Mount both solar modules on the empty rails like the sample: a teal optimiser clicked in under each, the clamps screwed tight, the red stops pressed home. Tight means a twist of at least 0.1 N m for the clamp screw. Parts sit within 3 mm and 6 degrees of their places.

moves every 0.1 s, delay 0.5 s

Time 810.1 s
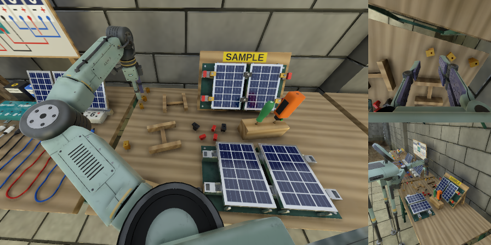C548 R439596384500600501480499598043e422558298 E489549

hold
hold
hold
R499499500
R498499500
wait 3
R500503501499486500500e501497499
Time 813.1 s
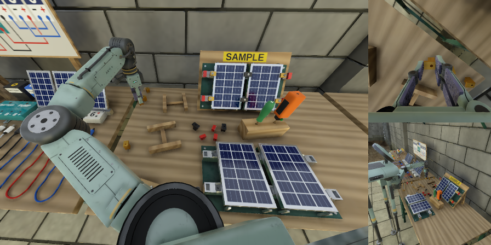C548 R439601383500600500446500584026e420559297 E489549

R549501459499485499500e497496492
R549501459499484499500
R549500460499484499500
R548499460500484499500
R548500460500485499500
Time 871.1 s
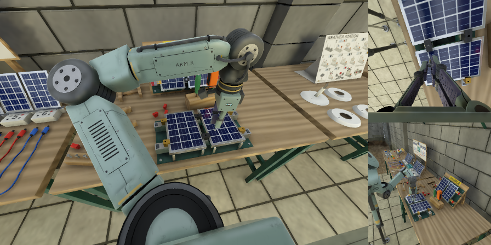C548 R532585325499600499505501600008e442539311 E489549

R508504503
hold
hold
R500501501
hold
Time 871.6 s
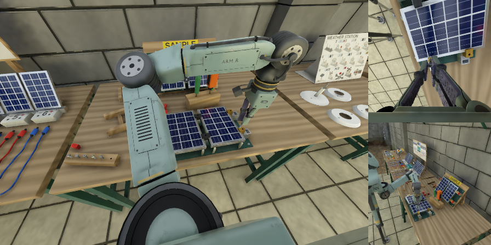C548 R558588330499600500505501600008e469541326 E489549

hold
hold
R506502501
R510504502
R508504502
R503504501
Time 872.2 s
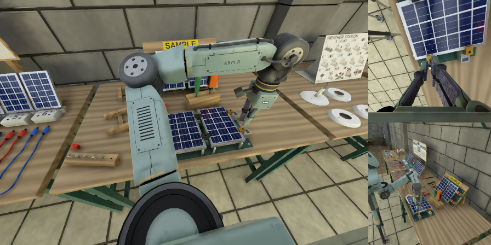C548 R560589331500600500505500600008e470542327 E489549

R501504500
R500505500
R500506500
R500507500e498500499
hold
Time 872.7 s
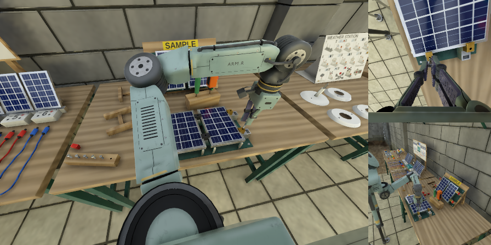C548 R562590332500600500505500600008e473542328 E489549

hold
hold
hold
R500507500
R500514500
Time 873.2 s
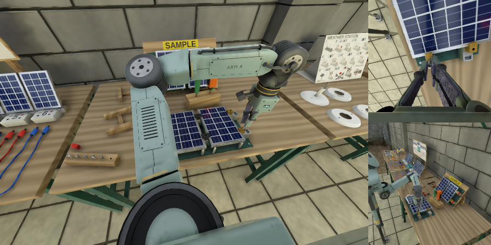C548 R563593332500600500505500600008e473543328 E489549

R500516500
R500513500
R500510500
R500507500
R500504500
hold
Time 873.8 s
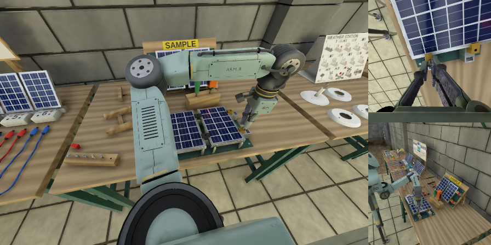C548 R563596332500600500505500600008e473544328 E489549

hold
R500502500500500500512
R500500500
hold
hold
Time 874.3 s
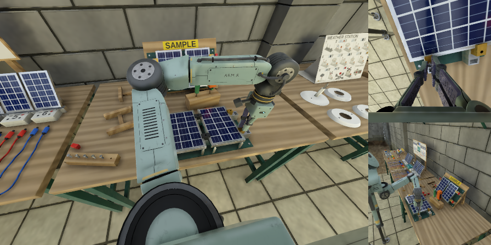C548 R563600332500600500505500600008e473547329 E489549

hold
hold
hold
hold
R492492499
R482485497e483491492
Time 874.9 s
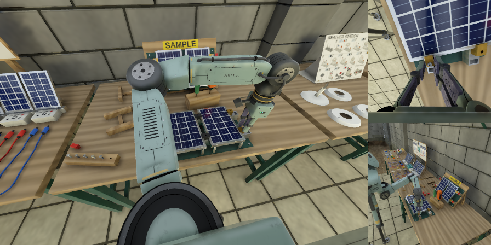C548 R563600332500600500505500600020e473546329 E489549

R464486493e465493486
R448492489e449500480
R438497488e441507474
R436499487e440511469
R436500486e442514464
R435501486e443518459
R436501487e447513451
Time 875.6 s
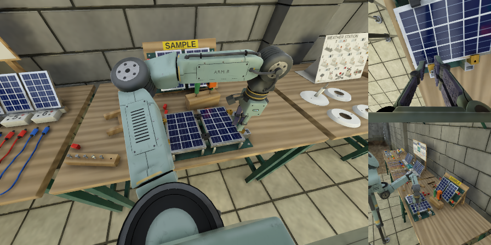C548 R551595330500600501505499600020e465544326 E489549

R437500487e451504441
R436500487e456501433
R435500486e462503428
R434500486e469500421
R436500487e479494419
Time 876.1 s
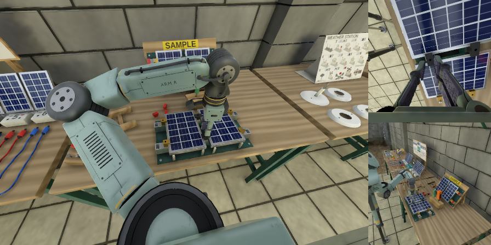C548 R517595323501600501505499600020e433551308 E489549

R435500487e487497421
R435500487e495497425
R437500487e502497433
R436500487500499501500e506499440
R435500487e509500448
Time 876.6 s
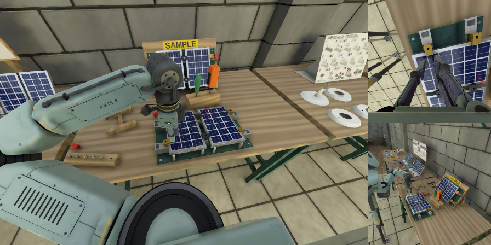C548 R483595316501600501505499600020e410553272 E489549

R435501487e512496455
R437502487e509503465
R440504488e508502474
R454509492e508496481
R471511495e506495489
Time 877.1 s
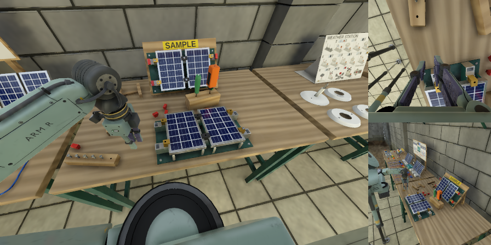C548 R449595309501600500504499600020e407553234 E489549

R484508498
R493504499
hold
hold
hold
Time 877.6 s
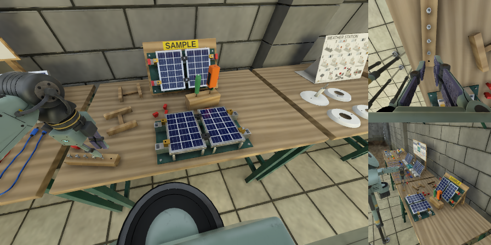C548 R420598304501600500504500600020e412553215 E489549

hold
hold
R500511501
R500521501
R500520501
R500512500500500500488e500502500
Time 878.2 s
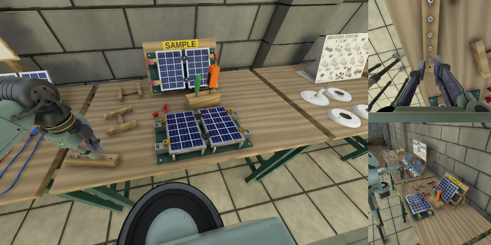C548 R417599303500600500504500600020e413553214 E489549

R500507500e500500501
hold
R500501500
hold
hold
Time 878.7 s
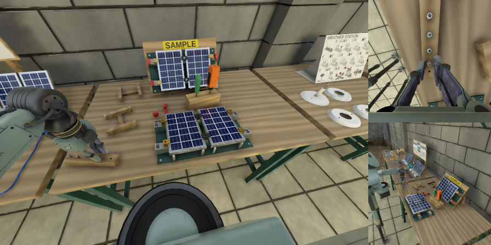C548 R417606304500600500504500600020e412556214 E489549

R500485500500500500497
R501469500
R503462501e504480506
R510463502e505477506
R529468507e504476512
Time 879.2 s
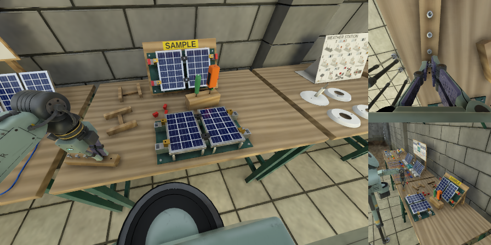C548 R417607304500600500504500600008e412557214 E489549

R549475511e502477518
R561486514e502476524
R566495516e496486533
R567500516e491496543
R567501516e490501553
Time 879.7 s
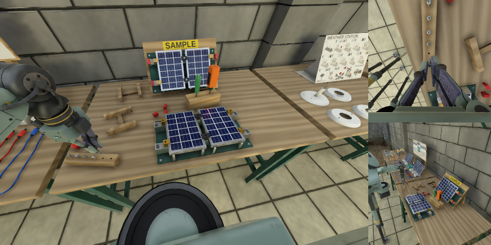C548 R420591304500600501504499600008e413549215 E489549

R567502516e495495557
R565504515e499497562
R550506511e501500551
R535508508e500506539
R518506505e498510524
